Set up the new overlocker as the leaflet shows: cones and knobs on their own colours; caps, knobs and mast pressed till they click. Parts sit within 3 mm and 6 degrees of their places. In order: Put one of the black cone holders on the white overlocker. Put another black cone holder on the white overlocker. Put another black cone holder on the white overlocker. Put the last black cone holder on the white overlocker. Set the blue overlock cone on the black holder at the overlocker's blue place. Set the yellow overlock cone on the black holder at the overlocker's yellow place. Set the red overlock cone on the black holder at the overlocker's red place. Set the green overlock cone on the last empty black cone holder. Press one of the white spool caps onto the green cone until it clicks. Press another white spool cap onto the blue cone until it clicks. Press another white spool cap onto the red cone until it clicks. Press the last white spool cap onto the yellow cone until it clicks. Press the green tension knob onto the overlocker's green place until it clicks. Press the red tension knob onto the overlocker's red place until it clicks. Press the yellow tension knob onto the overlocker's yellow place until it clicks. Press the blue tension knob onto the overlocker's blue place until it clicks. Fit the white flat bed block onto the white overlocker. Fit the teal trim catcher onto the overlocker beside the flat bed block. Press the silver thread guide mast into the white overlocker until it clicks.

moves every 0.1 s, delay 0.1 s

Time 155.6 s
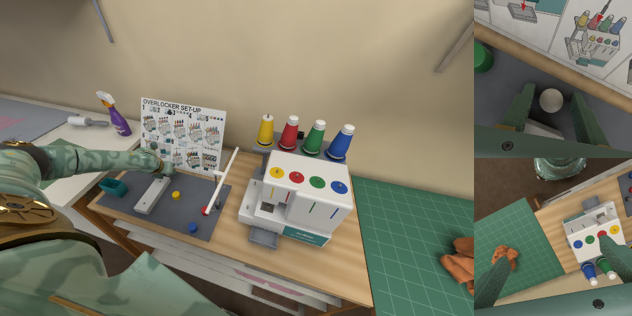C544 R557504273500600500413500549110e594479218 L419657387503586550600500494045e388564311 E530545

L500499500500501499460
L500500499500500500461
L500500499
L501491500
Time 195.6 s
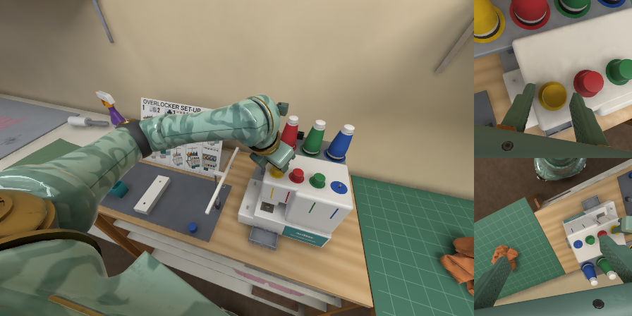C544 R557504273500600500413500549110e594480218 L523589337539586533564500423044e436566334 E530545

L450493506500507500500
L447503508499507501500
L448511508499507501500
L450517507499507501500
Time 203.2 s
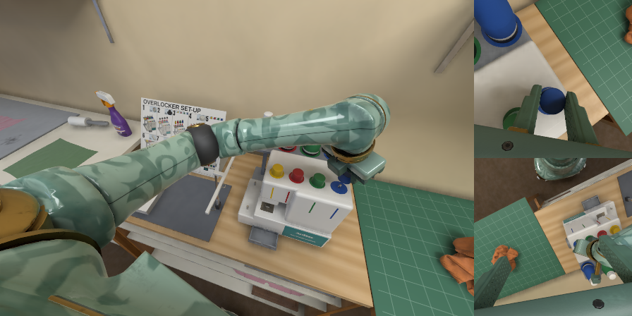C544 R557504273500600500413500549110e594480218 L567587324545587522545500411029e476565327 E530545

hold
hold
L499505499
L499511499
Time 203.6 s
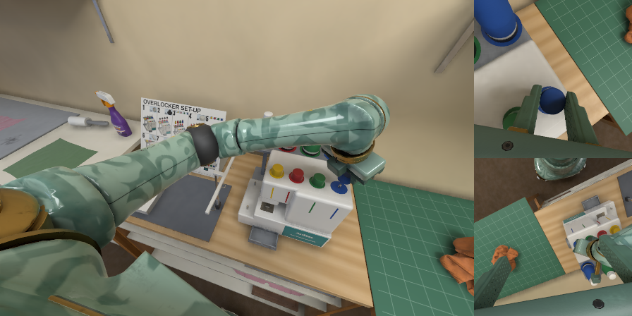C544 R558504273500600500413500549110e594480218 L567587324545587522545500411029e476565327 E530545

L499512499500500499500
L499510500
L500508499
L500508499
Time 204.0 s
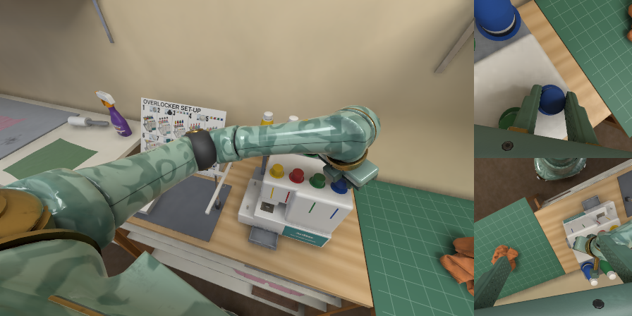C544 R557504273500600500413500549110e594480218 L567592324545586522545499411029e475568326 E530545

hold
hold
hold
L500503500
L500507500
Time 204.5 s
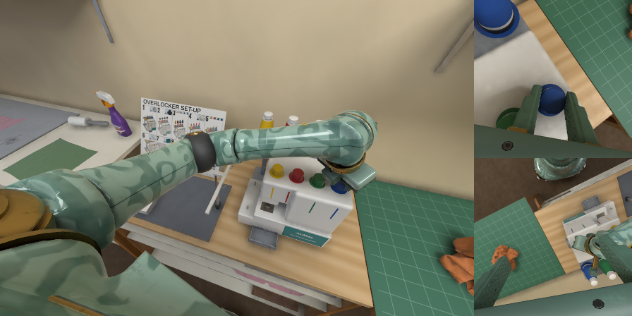C544 R557504273500600500413500549110e594480218 L567594324545586522545499411029e474569326 E530545

L500508499
L499509499
hold
hold
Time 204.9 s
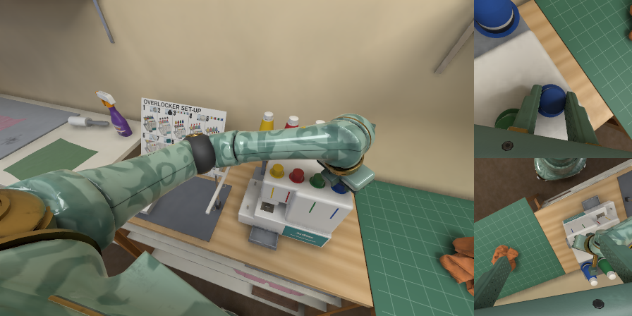C544 R558504273500600500413500549110e595480219 L567595324546586523545500411029e474571326 E530545

L500506499
L500502499
L500499499
L500497499
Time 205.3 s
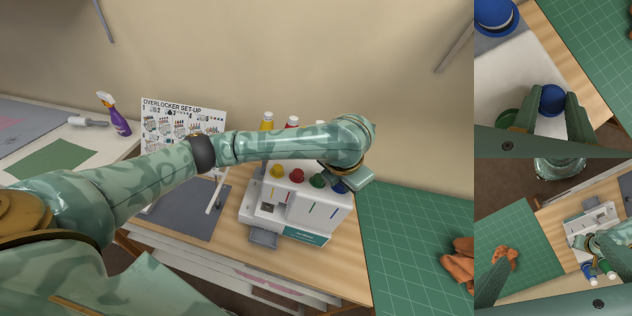C544 R558504273500600500413500549110e595480218 L567595324546586523545500411029e474570326 E530545

L499496499
hold
hold
R508503495500505500500 L500496499500500500515
R518507490500510500500 L500493499
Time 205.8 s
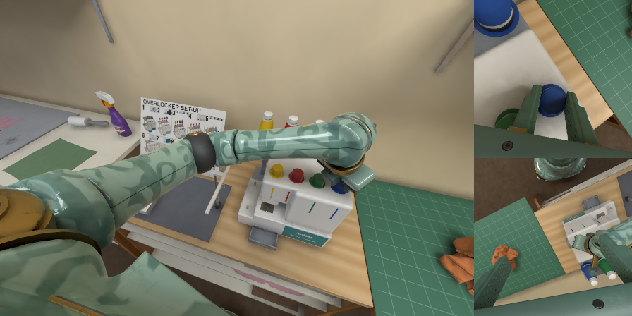C544 R557504273500600500413500549110e594480218 L567595323545586522545499411029e474570326 E530545

R526510486500513500500 L500481499
R530512485500515500500 L499472500
R532512485500516500500 L499470500e506484504
R532512485500517500500 L500474500
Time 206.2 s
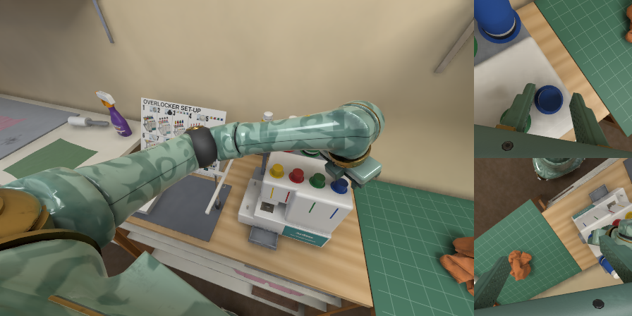C544 R568509268500600500424500565110e602484211 L567588324545586522545499411044e475565327 E530545

R532512484500517500500 L500485500
R532512484500517500500 L500494500
R531513485500517499500
R531512485499516499500
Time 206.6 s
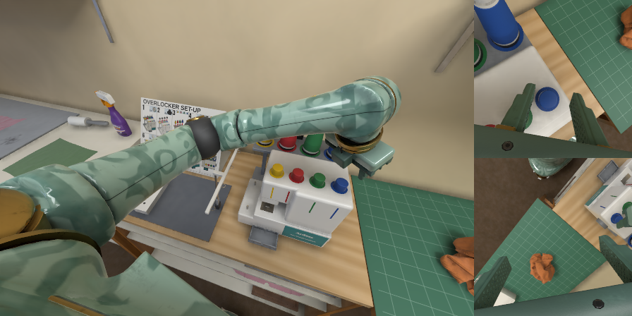C544 R582514261500600501443499582110e609491201 L567580323545586522545499411044e477561328 E530545

R531512485499516500500 L499500500
R530511486500516500500
R524509488500513499500
R517506491500509499500
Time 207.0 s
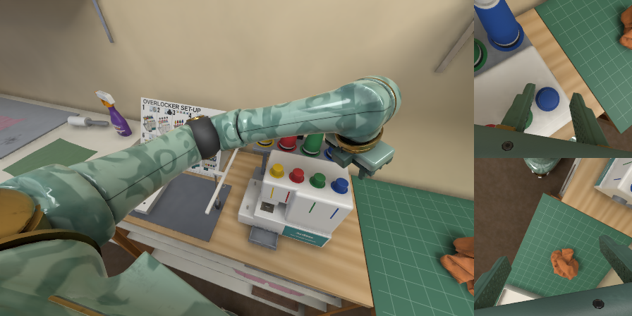C544 R596520254500600500466500594110e613497192 L567580323545586522545499411044e477561328 E530545

R508503496
hold
hold
hold
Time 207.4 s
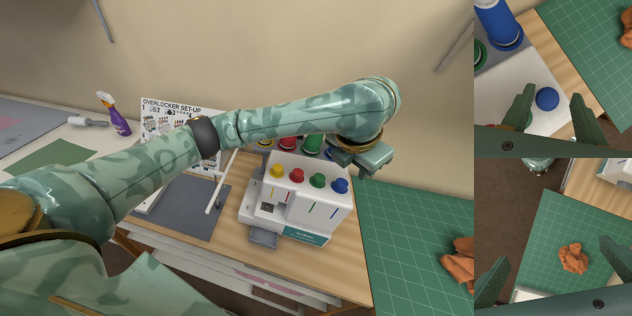C544 R601522252500600500473500596110e614499189 L567580323545586522545499411044e477561328 E530545

R499499499
R499494499e499494498 L500494499e497488502
R499487499e497484497 L499486499e495473503
R499479498e495477496 L499479499e494464502
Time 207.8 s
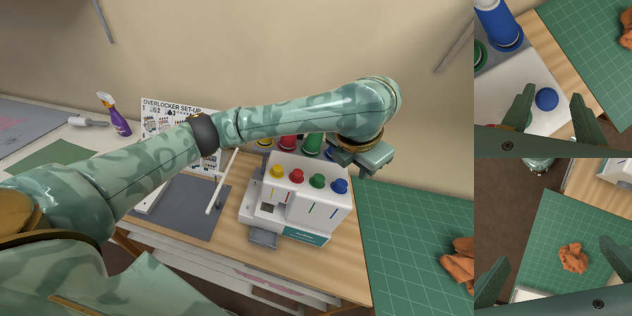C544 R601521252500600500473500596110e614500189 L567580324545586522545499411044e477560329 E530545

R499474498e494473497 L499474499e495462501
R499474499e494473498 L499474500e495464500
R500478500e496476498 L499478500e496470499
R500481501e497478498 L500481500e497474498
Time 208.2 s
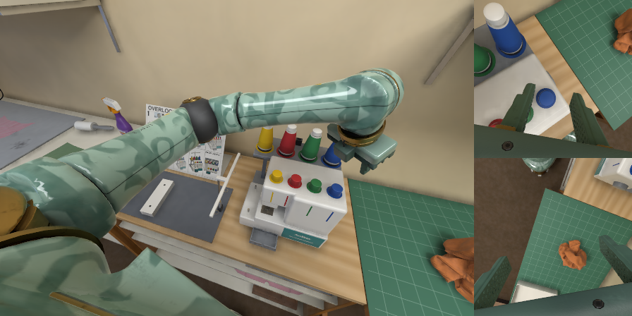C544 R602520254500600500473500596110e613497190 L568578326545586522545500411044e476553332 E530545

R500480501e497478499 L500480500e497473498
R500481500e498479499 L500481500e497474498
R500486500e500482498 L499487500e497478498
Re501491499 L500495500e497487499
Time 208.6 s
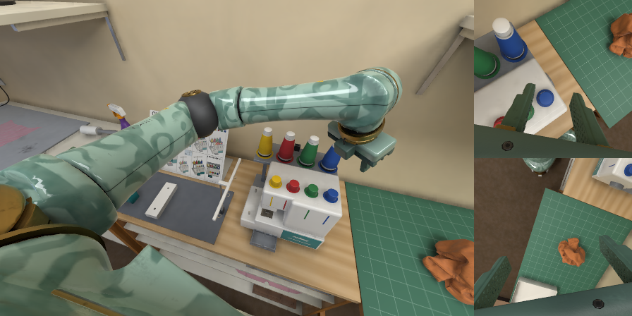C544 R604520257500600500473500596110e612496191 L569579328545586522545499411044e476550333 E530545

Le499495500
L500500500
hold
hold
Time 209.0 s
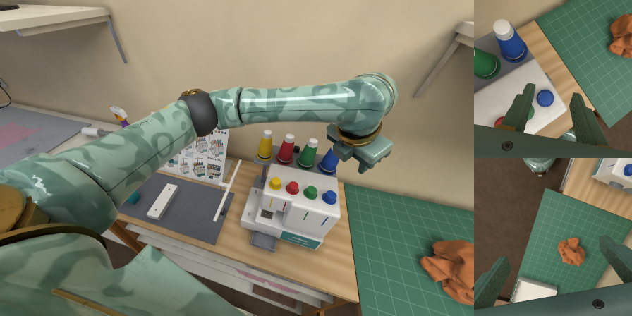C544 R604522257500600500473500596110e613496191 L569581329545587522545499411044e476549333 E530545

hold
B495504500
B485511500
B476517500
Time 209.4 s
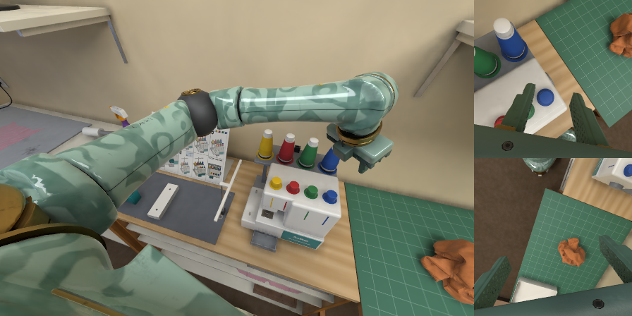C544 R604522257500600500473500596110e612496191 L569581328545587522545499411044e475549333 E530545

B469523500
B465526499
B464527499
B466525500
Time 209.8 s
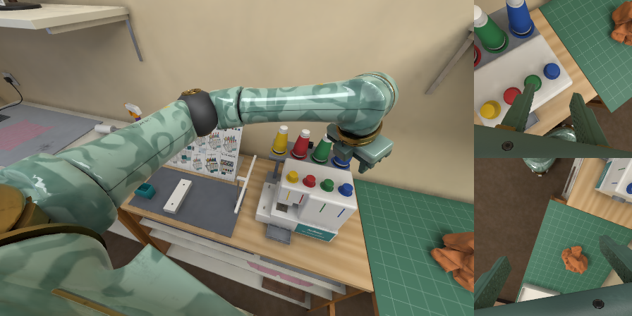C544 R604522257501600500473500596110e616496193 L570581329545586522545499411044e478549334 E530545

B472521500
B480515500
B489508500
hold
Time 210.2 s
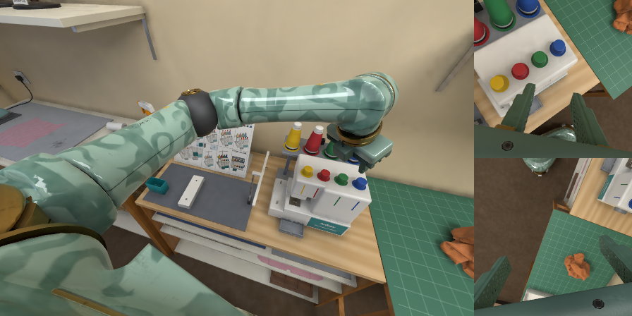C544 R604522257501600500473500596110e615496192 L570580329545586522545499411044e477549333 E530545

hold
hold
hold
L491502501500495501528
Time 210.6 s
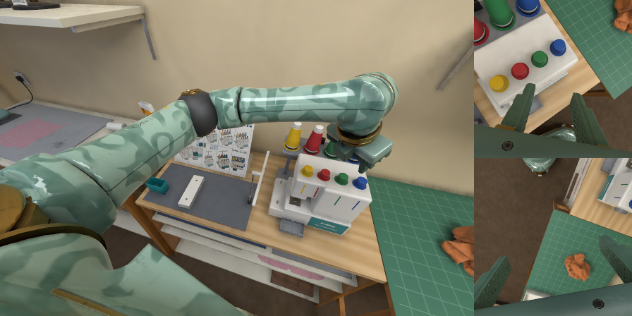C544 R604522257500600500473500596110e613496191 L569581328545587522545499411044e475549333 E530545

L485507504499489502500
L480510506498485503500
L477511506497482504500
L475511505497481504500
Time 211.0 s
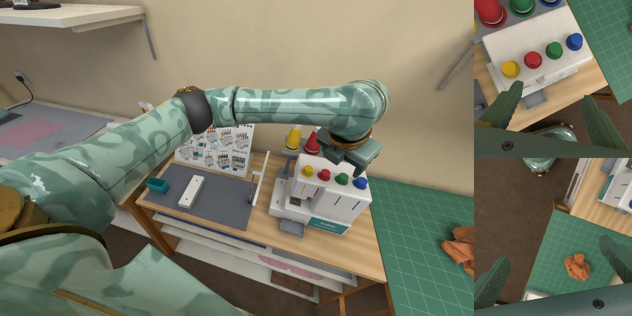C544 R604522257500600500473500596110e613496191 L563584330538588528560499420072e473548334 E530545

L475512505497482504500
L476512505497482504500
L476511505496482503500
L475511505496481503500
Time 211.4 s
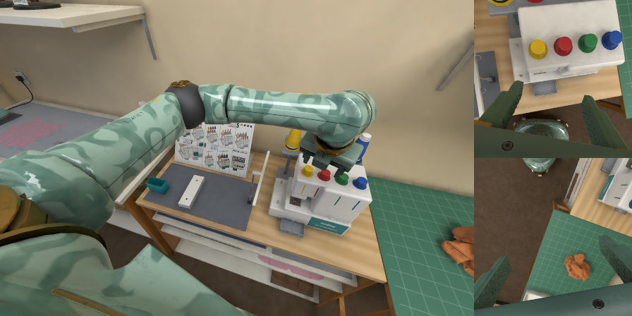C544 R604522257500600500473500596110e613496191 L552590333525592532580499440072e470546335 E530545

L475512505496482503500
L476512505496482502500
L476511504496482502500
L476511504496482502500
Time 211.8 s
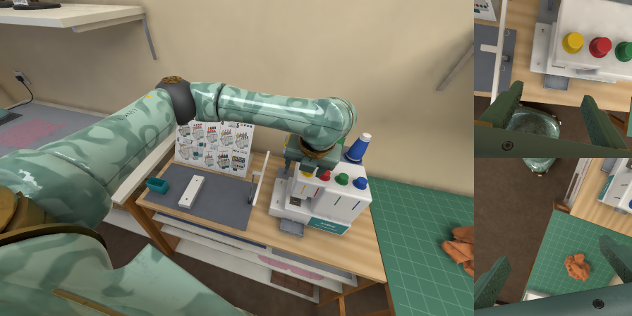C544 R604522257500600500473500596110e613496191 L541595335513594531594499465072e465544337 E530545

L476511503495482502500
L476512503495481502500
L476512504495481501500
L476511504495482500500
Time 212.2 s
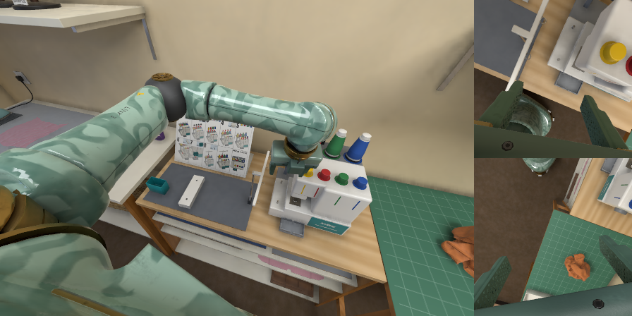C544 R604522257500600500473500596110e613496191 L531600337502596527600500493072e460543338 E530545

L476511503495482500500
L477512503496482500500
L477512503496482500500
L477512503495482499500
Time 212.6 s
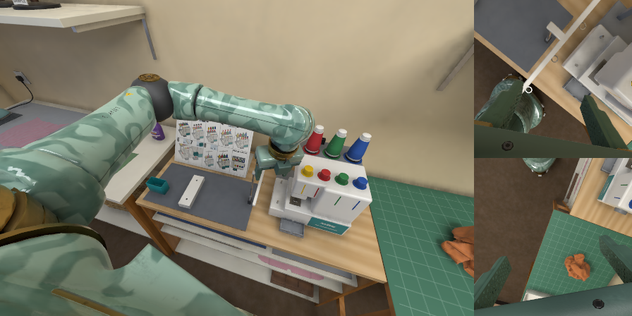C544 R604522257500600500473500596110e613496191 L521606339497598520598499521072e452544339 E530545

L477511503495482499500
L477511504496482499500
L477511503496482498500
L477511503496482498500
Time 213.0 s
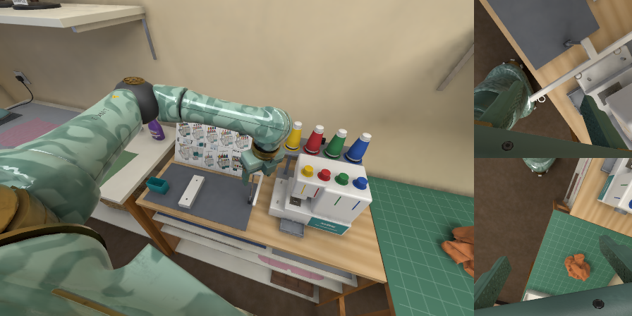C544 R604522257500600500473500596110e613496191 L511611340494599511588500547072e444546340 E530545

L478512503496482498500
L478512504497482497500
L478511504497481497500
L479511503497481497500
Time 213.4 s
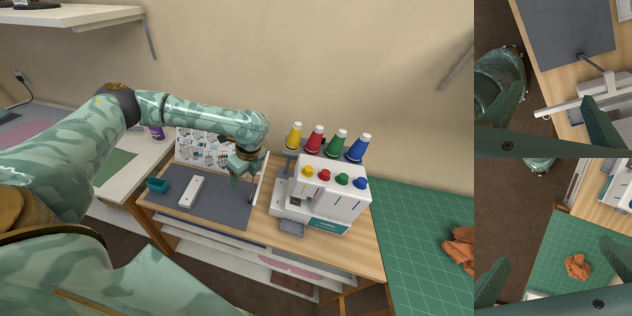C544 R604522257500600500473500596110e613496191 L501616342496600505571499570072e433548339 E530545

L479511503497482497500
L479511504497482496500
L479510504498482496500
L479511504498482496500
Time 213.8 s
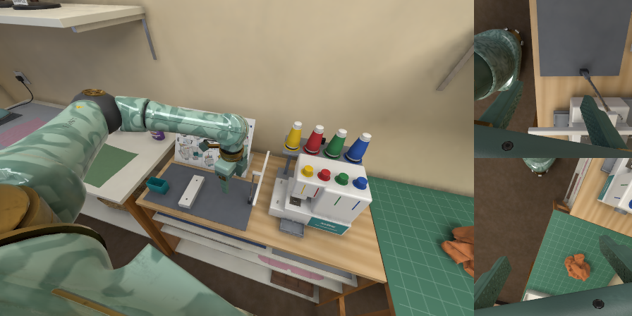C544 R604522257500600500473500596110e613496191 L492621344501600500549500587072e422550336 E530545

L479511504498482496500
L479511504499482496500
L480511504499482495500
L480511504499482495500
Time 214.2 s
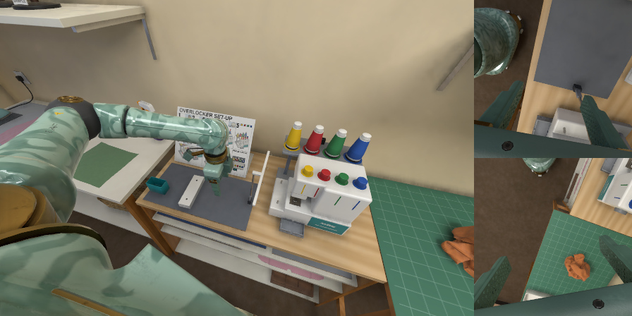C544 R604522257500600500473500596110e613496191 L483626346508600498523500597072e411552332 E530545

L479511505499482496500
L479511505500482496500
L479512505500482495500
L479512505501482495500
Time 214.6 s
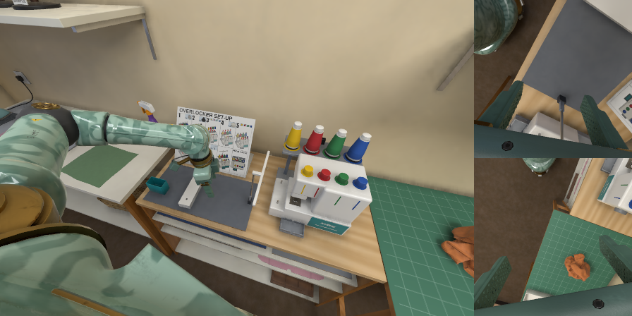C544 R604522257500600500473500596110e613496191 L474632348515599501495500600072e402553326 E530545

L478512506501481496500
L479512506501482496500
L478512506502482496500
L478513505502482496500
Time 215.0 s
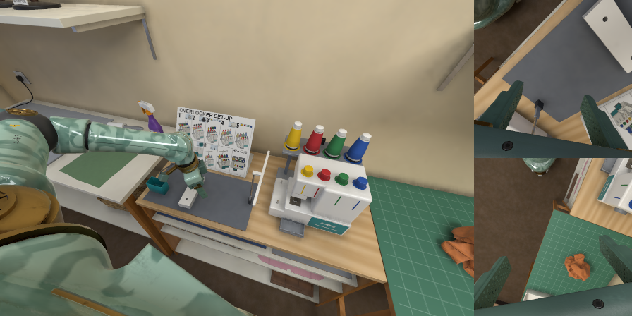C544 R604522257500600500473500596110e613496191 L464637351521598507467500595072e394553320 E530545

L478513505502482496500
L478513506503482496500
L479514507503482496500
L480514506503481496500
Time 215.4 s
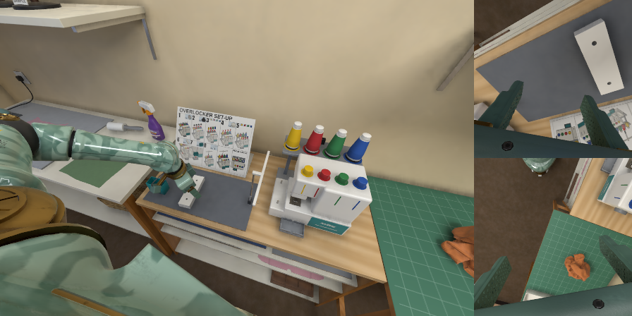C544 R604522257500600500473500596110e613496191 L454643354524596517442500582072e388552315 E530545

L481514506503481496500
L481515506504482497500
L482515505504482497500
L485515505504482497500
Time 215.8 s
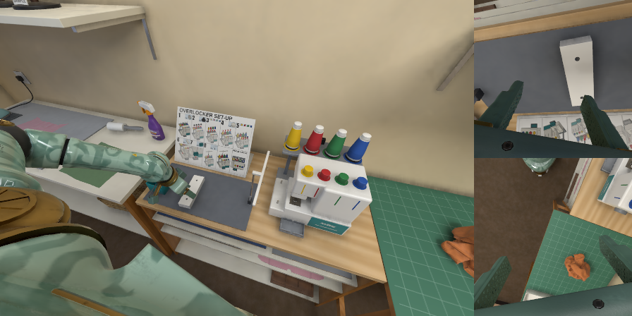C544 R604522257500600500473500596110e613496191 L446650357522593528422500562072e386552313 E530545

L487515504504482498500
L489516504504482498500
L490516504505482498500
L494515502504485499500
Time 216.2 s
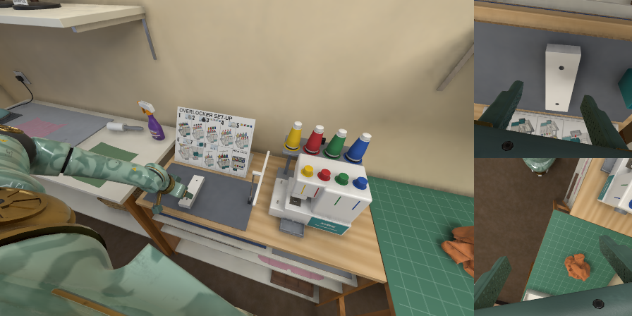C544 R604522257500600500473500596110e613496191 L440657359517591539408500538072e386556312 E530545

L496512501503489500500
L498507500
hold
hold
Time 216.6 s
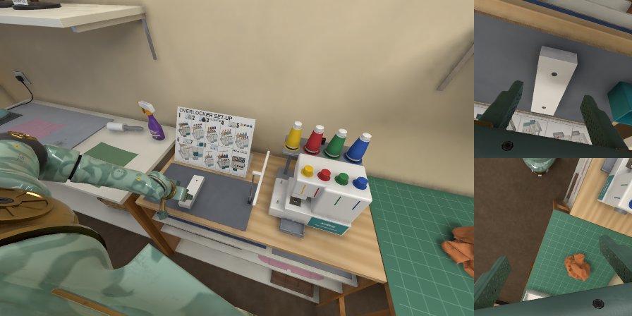C544 R604522257500600500473500596110e613496191 L439662359512589544403500526072e388560313 E530545

hold
L500508500
L500517500
L500520500500499499500
L499519500
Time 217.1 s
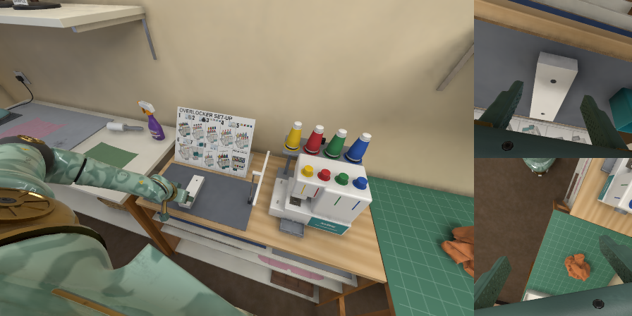C544 R604522257500600500473500596110e613496191 L439667359512589544403500526072e390563313 E530545

L499517500500500500500e509510504
L500514499
L500507500
L500502500
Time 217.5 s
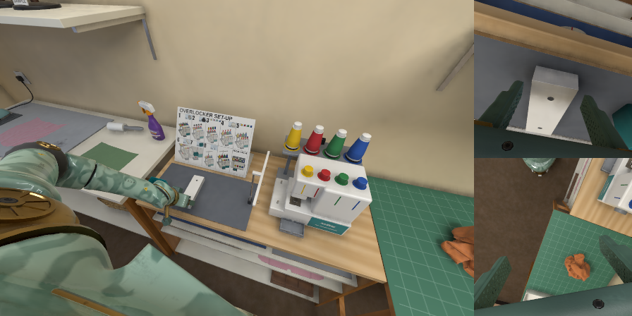C544 R604522257500600500473500596110e613496191 L439674359512589544403500526072e393567314 E530545

hold
hold
L500500500500500500460
L500500500500500500460
L500500499500500500460
